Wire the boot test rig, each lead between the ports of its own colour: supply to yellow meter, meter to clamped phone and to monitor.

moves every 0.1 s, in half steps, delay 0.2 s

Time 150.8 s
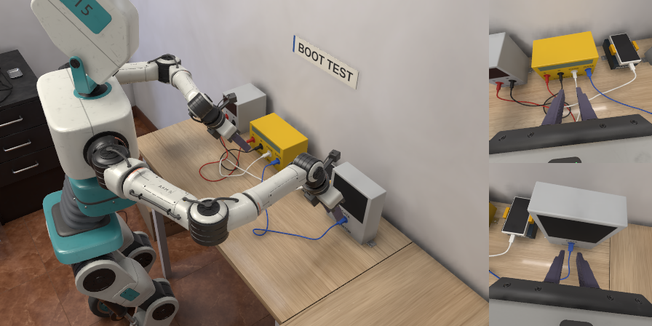C539 R561745501539588527557500418030e477688434 L498747580549581533556500417030e432698626

R482474488
R491490495498500501500
hold
hold
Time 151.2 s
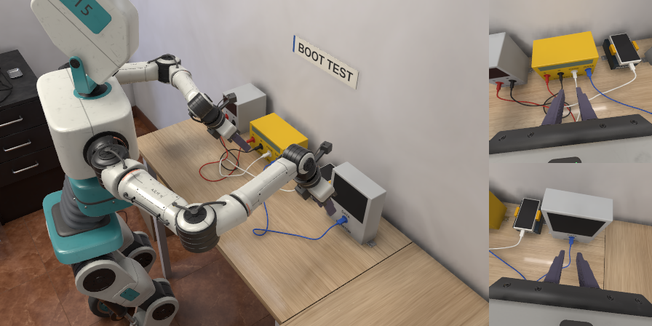C539 R556738498539588527557500418030e474687430 L498747581549581533556500417030e432698626

hold
hold
hold
hold
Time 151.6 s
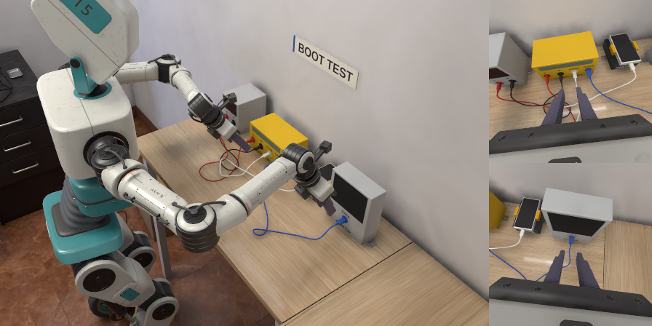C539 R556738498539588527557500418030e474687430 L498747581549581533556500417030e432698626

hold
hold
hold
hold
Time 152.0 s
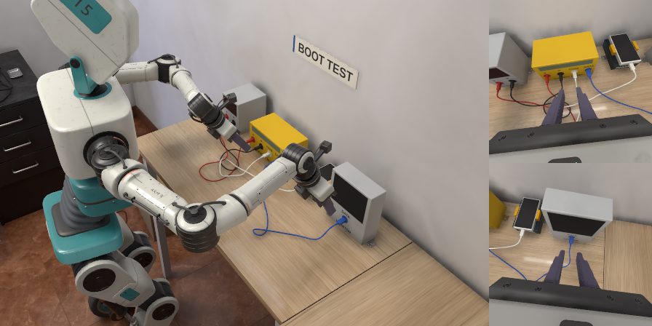C539 R556738498539588527557500418030e474687430 L498747580549581533556500417030e432698626

done
